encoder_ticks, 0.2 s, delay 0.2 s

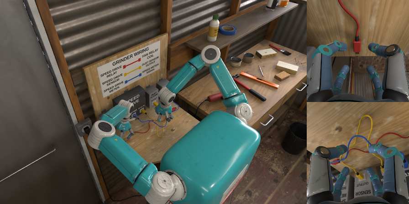R joints 128 42 -114 117 106 -59 75, 401 -118 998, 20 -12 -97, 96 22 17, 58, tips 0 -36 123, 36 0 123, 0 36 123, -35 0 123. L joints 103 32 -101 82 -76 79 -73, 496 124 930, 1 22 -97, -75 -65 -15, 58, tips 0 35 123, 35 0 123, 0 -36 123, -36 0 123. Torso joints 429. Base. Camera -213 553 1964, 52 -51 -68, -70 -72 -1
3505,2524,747,3381,3253,1380,2907,58,0,-36,123,36,0,123,0,36,123,-35,0,123,3221,2414,894,2983,1179,2950,1220,58,0,35,123,35,0,123,0,-36,123,-36,0,123,429,0,0,2048

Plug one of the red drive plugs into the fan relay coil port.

3505,2525,747,3381,3253,1380,2906,58,0,-36,123,35,0,123,0,36,123,-35,0,123,3186,2390,881,2962,1154,2923,1223,58,0,35,123,35,0,123,0,-36,122,-36,0,123,429,0,0,2048
